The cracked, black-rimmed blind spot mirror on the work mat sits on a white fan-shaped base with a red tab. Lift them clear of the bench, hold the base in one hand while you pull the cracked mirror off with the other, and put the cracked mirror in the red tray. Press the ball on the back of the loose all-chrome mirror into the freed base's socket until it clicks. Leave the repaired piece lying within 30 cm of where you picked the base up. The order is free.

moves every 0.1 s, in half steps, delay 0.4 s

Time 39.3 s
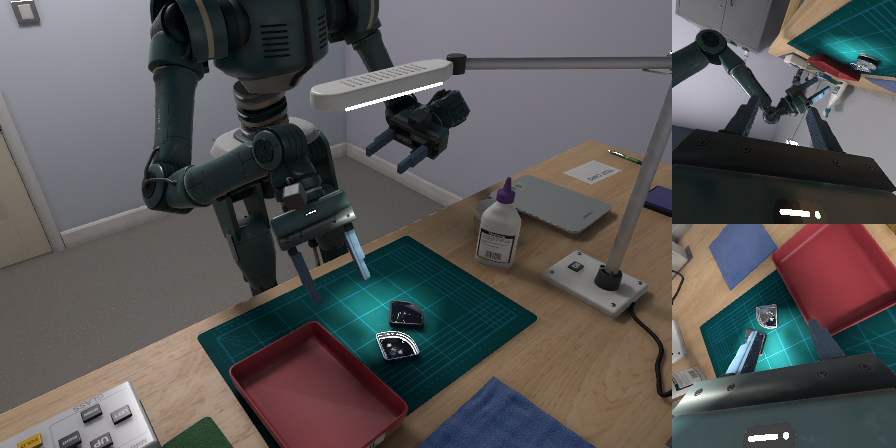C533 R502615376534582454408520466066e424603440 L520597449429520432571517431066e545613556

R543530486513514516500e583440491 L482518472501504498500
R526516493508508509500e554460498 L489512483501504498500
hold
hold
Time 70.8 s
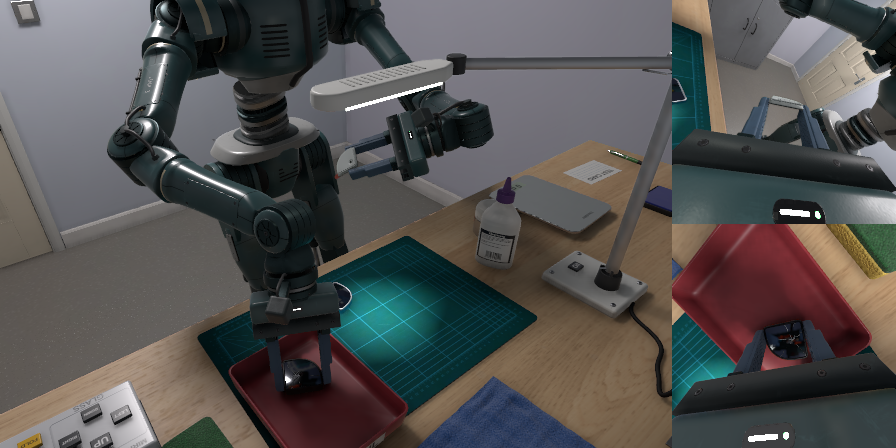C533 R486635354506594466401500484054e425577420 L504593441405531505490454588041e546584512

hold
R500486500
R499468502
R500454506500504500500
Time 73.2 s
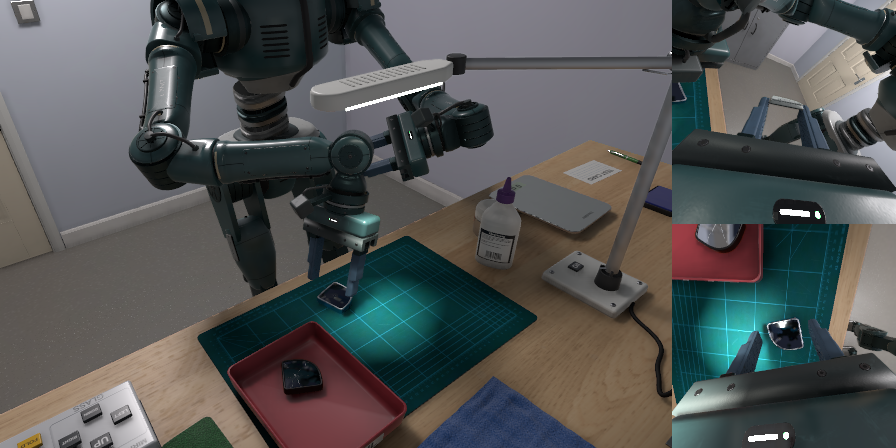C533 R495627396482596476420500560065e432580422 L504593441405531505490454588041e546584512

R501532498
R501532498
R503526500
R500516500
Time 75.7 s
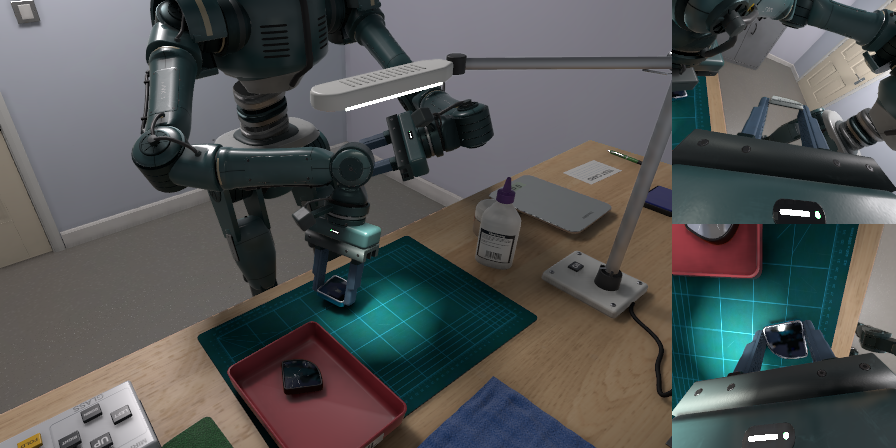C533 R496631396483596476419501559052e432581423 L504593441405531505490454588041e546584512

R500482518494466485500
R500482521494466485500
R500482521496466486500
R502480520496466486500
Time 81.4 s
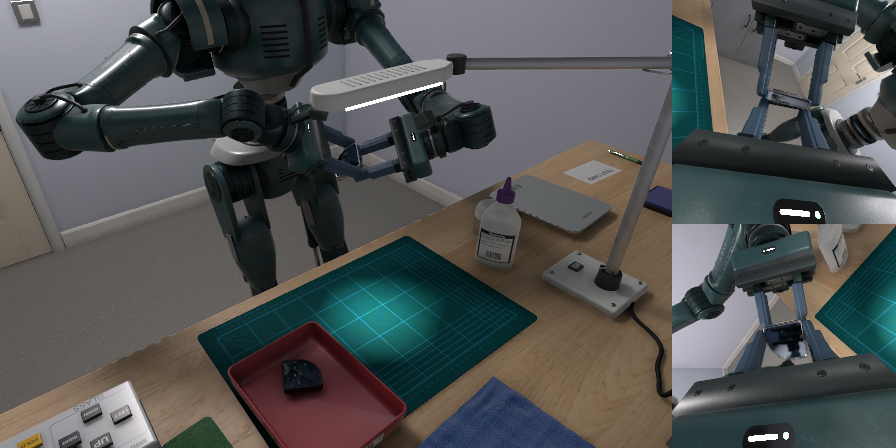C533 R507591438576552539512548413052e391567425 L506594441406532505488453588041e547584513

R503506505
R500502503
R496496499
R493492496
R491490495
R492492494
R497494495
hold
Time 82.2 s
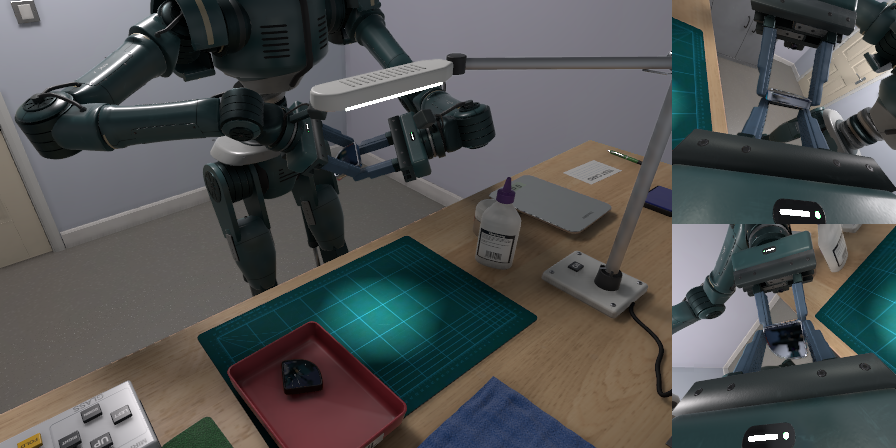C533 R507590438576552540512548413052e391566425 L505594441405532505489454588041e547584513

R498496496
hold
L500500500500500500500
hold
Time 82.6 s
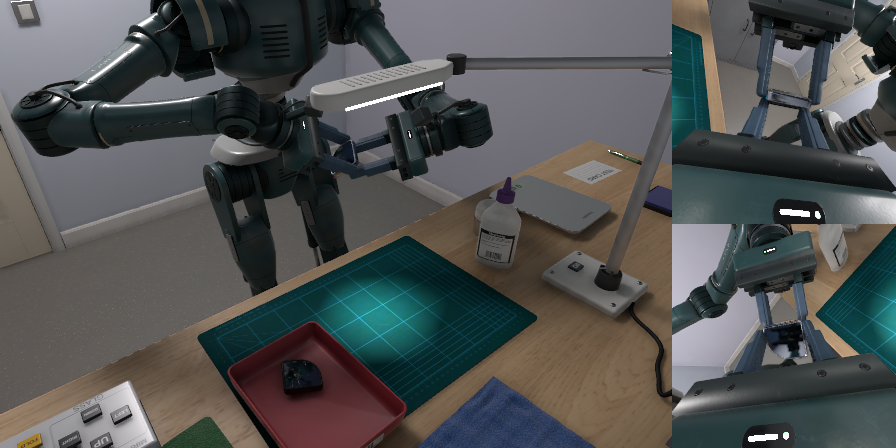C533 R505589437575552540513549414052e390565425 L504593441405531505490455589041e546584512

hold
hold
L500500500500500500500
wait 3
L502500501500500500515
hold
L500502500
hold
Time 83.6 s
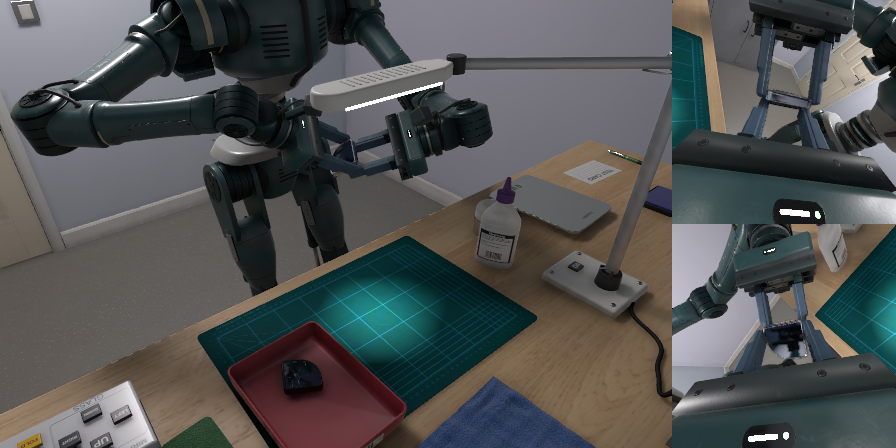C533 R505588437575552540513548413052e390565425 L503592440405530504490455589041e546584512

hold
R497494503 L507506498
R491488498500498500500 L514510502503500497500
R490498487496500507500 L526512503
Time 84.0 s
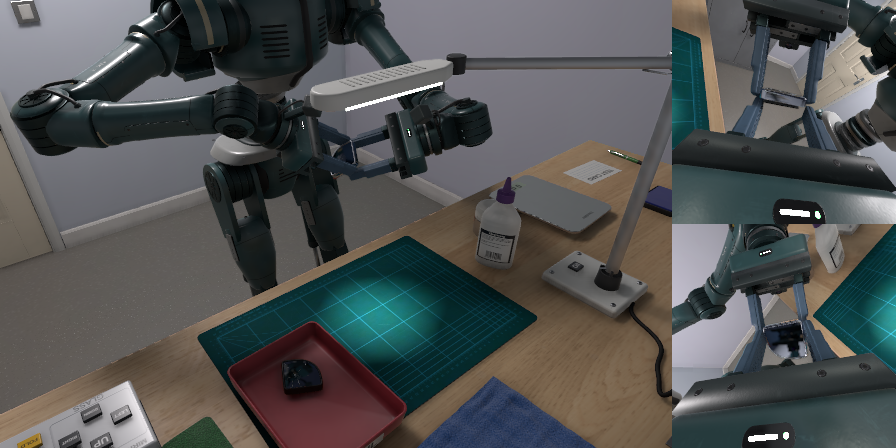C533 R505589436576552539512548413052e390565425 L503592441405530505490455589055e546584512

R496520471491502516500 L530504504
R505544463486504522500 L539498504
R512560458481506529500 L546492502
R516566456480506530500 L544490500
R515566455480506530500 L536490501
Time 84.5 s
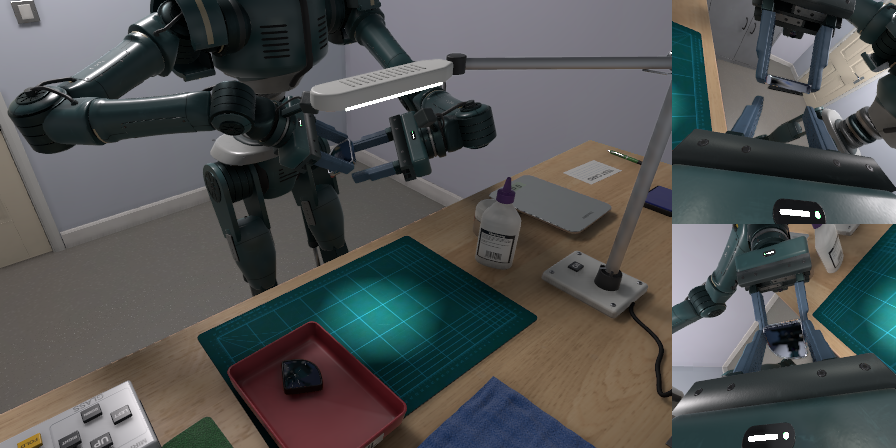C533 R504588435575554539511547412052e389564425 L506593441405531505490454588056e547584512

R513566456480506530500 L521494500
R513564456478506529500
R515564455478506529500
R513564453480506530500
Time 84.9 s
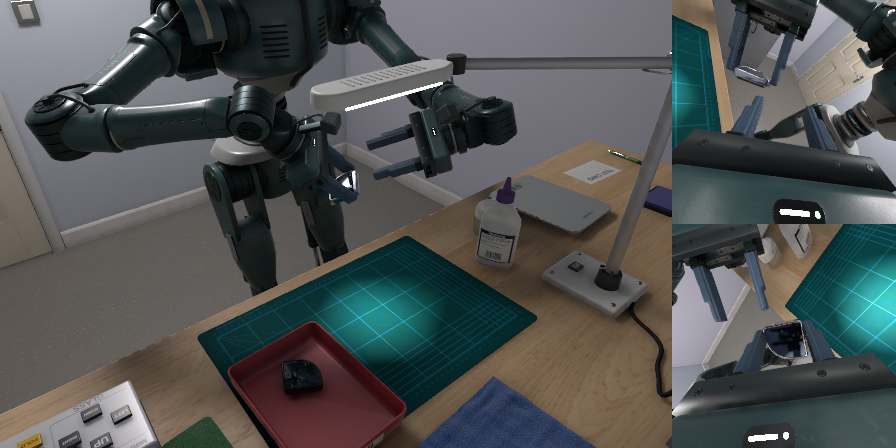C533 R506600426563572529500537407052e398567422 L515592442405531505490454588056e550580512

R512562458480506530500
R511562462482506527500
R508558472486504520500
R503552484492502509500
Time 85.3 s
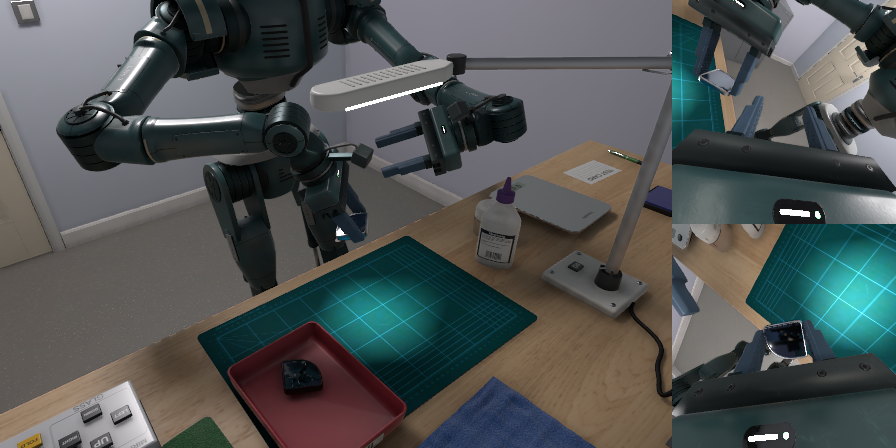C533 R509614416545588514489521403052e410570419 L518591442405531505490454588056e551578511

R500540494497500503500
R501526498
R502516501
R500508500500500500513
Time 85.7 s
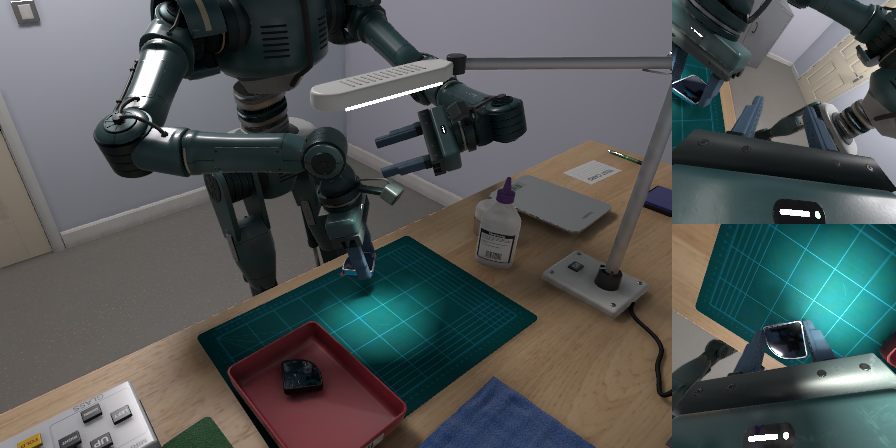C533 R511628408527596501482506402052e422572419 L518591442405531505490454588056e551578511

hold
hold
hold
hold
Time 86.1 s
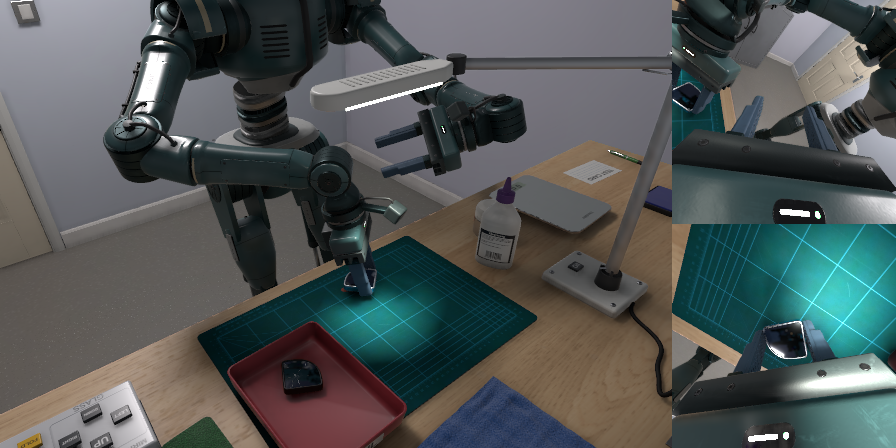C533 R511635407526597500482505402052e424575419 L518591442405531505490454588056e551578511

hold
R497484500
R492464501
R477440499
R463426500
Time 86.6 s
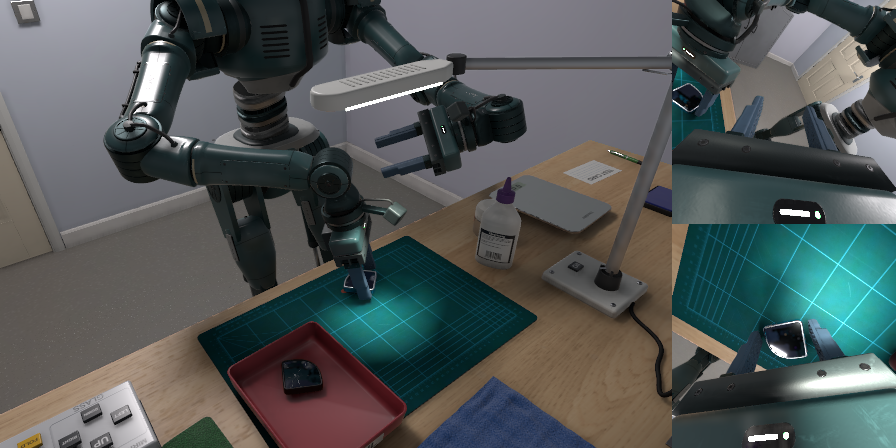C533 R511635407526597500482505402065e424575420 L518591442405531505490454588056e551578511

R462432499
R469452500
R484476500
hold
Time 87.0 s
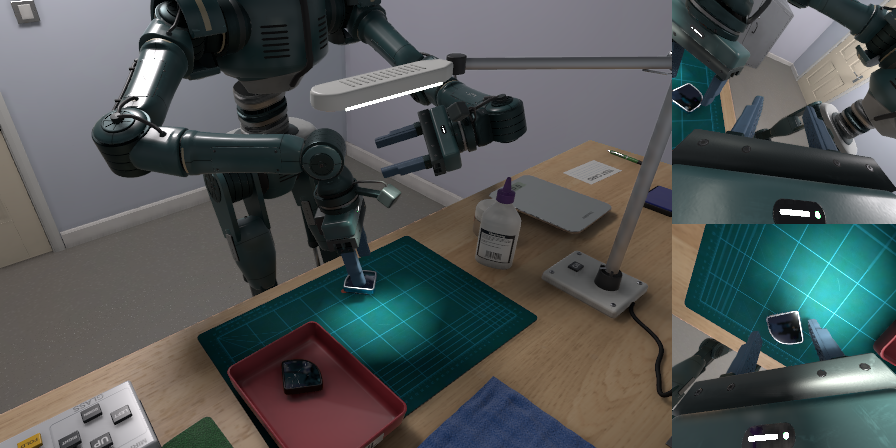C533 R508625407526597500482505402065e421572418 L518591442405531505490454588056e551578511

R500500500
hold
hold
hold
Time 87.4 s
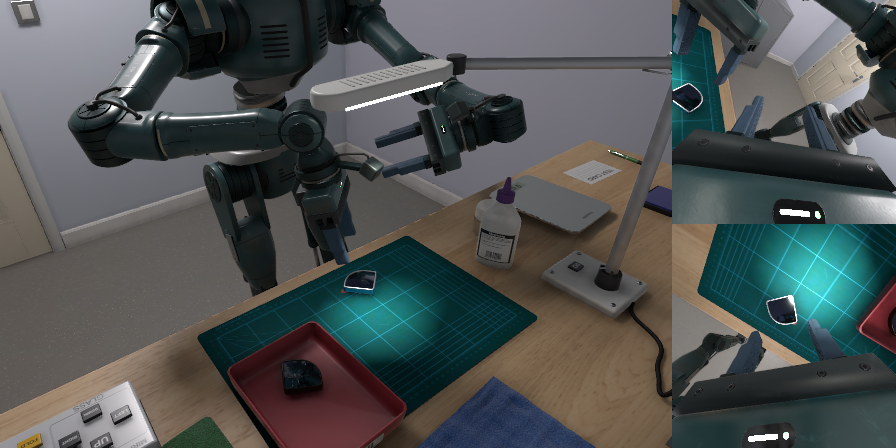C533 R502616407526597500482505402065e414567418 L518591442405531505490454588056e551578511

hold
hold
hold
hold
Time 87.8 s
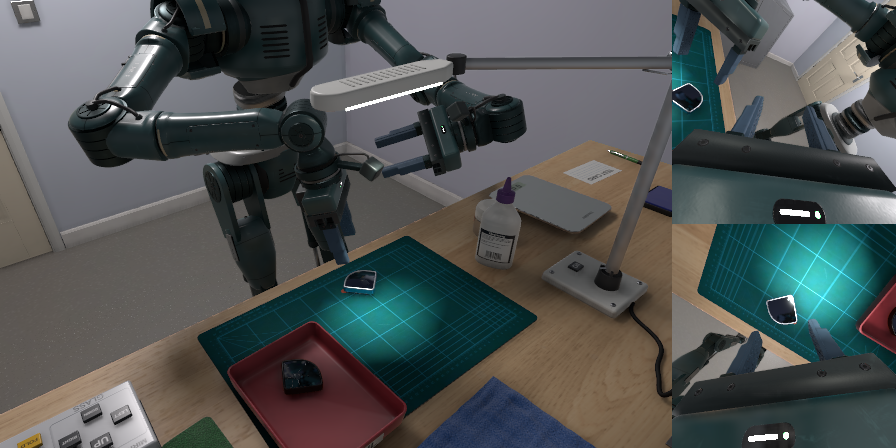C533 R502616407526597500482505402065e414567418 L518591442405531505490454588056e551578511

hold
hold
hold
hold
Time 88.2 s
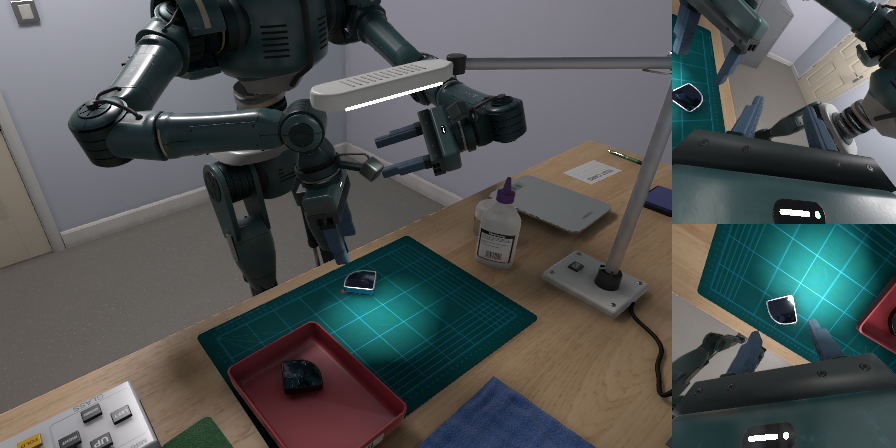C533 R502616407526597500482505402065e414567418 L518591442405531505490454588056e551578511

done
